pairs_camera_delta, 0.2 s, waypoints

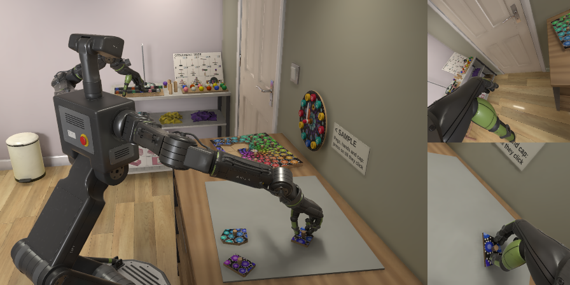R 276 268 1157, -1 92 40, 94 -13 32, 25, tips 15 26 124, 23 66 125, 6 67 126, -10 40 66, -21 39 59. L -394 -249 1853, 0 92 40, -64 31 -71, 96, tips 15 12 123, 21 -106 124, 4 -106 125, -13 -107 122, -28 -104 102. Base. Camera 748, 0 -92 -40

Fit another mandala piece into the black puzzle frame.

R: position x=+0 y=+7 z=+3 rotation rx=-0.1 ry=+0.1 rz=-0.1 grip=-1 thumb thumb_x=+0 thumb_y=+0 thumb_z=+0 index index_x=+0 index_y=-1 index_z=+1 middle middle_x=+0 middle_y=+1 middle_z=+0 ring ring_x=+0 ring_y=+0 ring_z=+0 little little_x=+0 little_y=+0 little_z=-1 | L: position x=+0 y=+0 z=+0 | base forward=+0 left=+0 turn_left=+0.0
